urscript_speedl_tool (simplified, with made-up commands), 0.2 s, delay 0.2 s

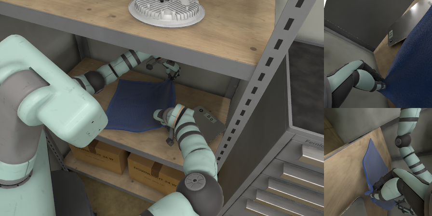R 47 675 533, 24 90 36, -81 -2 58, 0, tips 13 30 105, 18 43 106, 4 39 105. L 89 672 804, 3 99 17, -99 1 15, 0, tips 13 -32 106, 18 -44 106, 4 -44 106. Camera 752, 5 74 67, 100 -6 0

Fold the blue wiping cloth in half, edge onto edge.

right: speedl(in_tool([-0.022, -0.055, -0.032, 0.08, -0.04, -0.02]), a=5)
right: rq_move(255)
right: set_thumb([0.000, 0.000, 0.000])
right: set_index([0.000, 0.000, 0.000])
right: set_middle([0.000, 0.000, 0.000])
left: speedl(in_tool([0.014, -0.063, -0.040, 0.01, 0.00, 0.04]), a=5)
left: rq_move(255)
left: set_thumb([0.000, 0.000, 0.000])
left: set_index([0.000, 0.000, 0.000])
left: set_middle([0.000, 0.000, 0.000])
